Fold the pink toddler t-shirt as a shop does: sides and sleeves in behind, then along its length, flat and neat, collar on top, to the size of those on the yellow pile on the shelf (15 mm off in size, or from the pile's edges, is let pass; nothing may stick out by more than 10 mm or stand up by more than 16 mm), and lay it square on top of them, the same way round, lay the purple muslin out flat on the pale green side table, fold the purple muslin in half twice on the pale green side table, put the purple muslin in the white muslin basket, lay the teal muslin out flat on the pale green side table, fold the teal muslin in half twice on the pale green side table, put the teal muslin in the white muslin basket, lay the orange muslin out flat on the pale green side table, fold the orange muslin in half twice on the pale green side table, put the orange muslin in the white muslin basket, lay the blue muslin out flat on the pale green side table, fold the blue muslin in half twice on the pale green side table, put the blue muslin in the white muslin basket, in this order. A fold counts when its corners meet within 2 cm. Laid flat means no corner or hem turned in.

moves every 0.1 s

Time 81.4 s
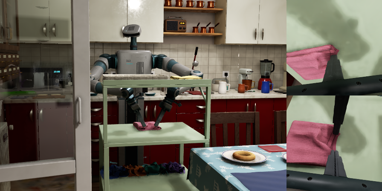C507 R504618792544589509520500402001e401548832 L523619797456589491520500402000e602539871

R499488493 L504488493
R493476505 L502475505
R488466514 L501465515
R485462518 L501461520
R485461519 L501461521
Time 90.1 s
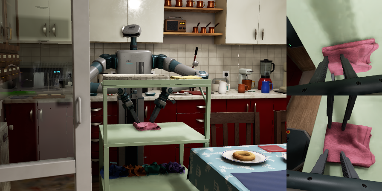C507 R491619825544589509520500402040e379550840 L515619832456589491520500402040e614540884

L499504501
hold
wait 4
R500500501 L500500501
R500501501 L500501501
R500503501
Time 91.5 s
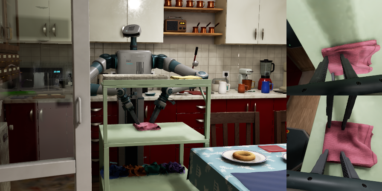C507 R491621825544589509520500402040e379552840 L515620832456589491520500402040e614541884

R500503501 L500501501
R500503501
L499501501
hold
hold
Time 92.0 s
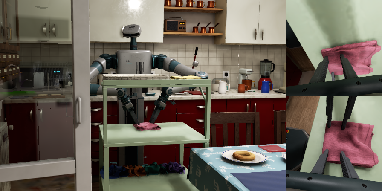C507 R491622825544589509520500402040e380552841 L515621832456589491520500402040e614542884

R500502501 L500500501
L500500501
L500501501
hold
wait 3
R501501503 L501499503
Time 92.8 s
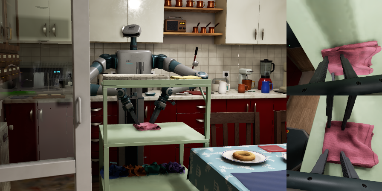C507 R491622825544589509520500402040e380553841 L515621832456589491520500402040e614542884

R504501508 L504500507
R507501512 L507500511
R509501516 L509500515
R510501517 L511500516
R510501517 L511500516
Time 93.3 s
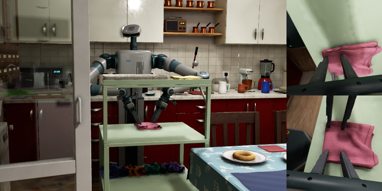C507 R494622830544589508520499402040e381554840 L518621836456589491520500402040e617542887

R510501518 L510500515
R510501518 L510500515
R510501517 L510500515
R510501517 L510500516
R510501517 L510500516
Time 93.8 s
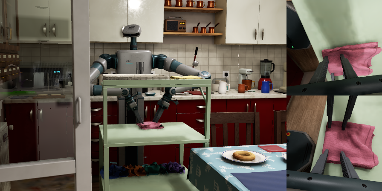C507 R498622836544589508520499402040e384556840 L522621842455589491520500402040e621541892

R510501517501500500500 L510500516
R510501518 L510500515
R510501518 L510500515
R510501517 L510500515
R510501517 L510500516
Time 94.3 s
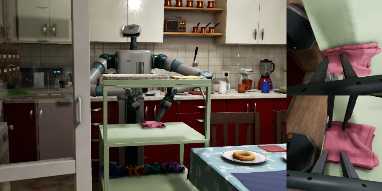C507 R502622842544589509520500402040e387558840 L526621848455589491520500402040e625541898

R510501517 L510501516
R510501518 L510500516
R509501517 L510500515
R509501517 L510500515
R509501517 L509500515
